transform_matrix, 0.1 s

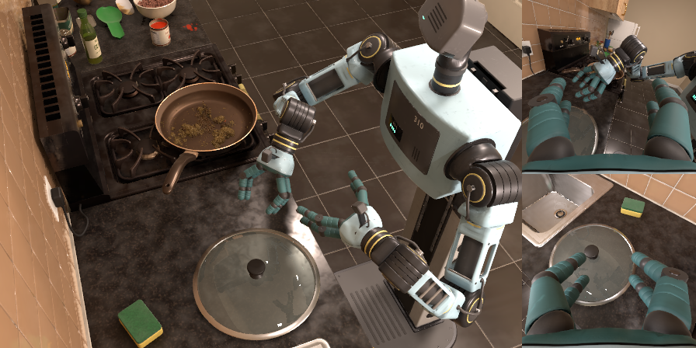R 496 -2 188, 59 42 -69, 61 -79 4, 60, tips 19 -38 131, 19 38 131, -19 38 131, -19 -38 131. L 387 133 307, 20 -97 -13, -95 -22 21, 112, tips 19 66 131, 19 -66 131, -19 -66 131, -19 66 131. Camera 762 756 1184, -23 -63 -75, -94 35 -1
right matrix: 0.524 0.610 0.594 0.496 0.444 -0.791 0.421 -0.002 0.727 0.044 -0.685 0.188; gripper: 0.060; thumb: 0.019 -0.038 0.131; index: 0.019 0.038 0.131; middle: -0.019 0.038 0.131; ring: -0.019 -0.038 0.131
left matrix: 0.231 -0.952 0.199 0.387 -0.083 -0.223 -0.971 0.133 0.970 0.208 -0.130 0.307; gripper: 0.112; thumb: 0.019 0.066 0.131; index: 0.019 -0.066 0.131; middle: -0.019 -0.066 0.131; ring: -0.019 0.066 0.131

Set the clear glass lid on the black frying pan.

right matrix: 0.583 0.613 0.534 0.498 0.462 -0.790 0.402 0.037 0.668 0.012 -0.744 0.143; gripper: 0.061
left matrix: 0.229 -0.953 0.199 0.387 -0.082 -0.223 -0.971 0.133 0.970 0.206 -0.129 0.307
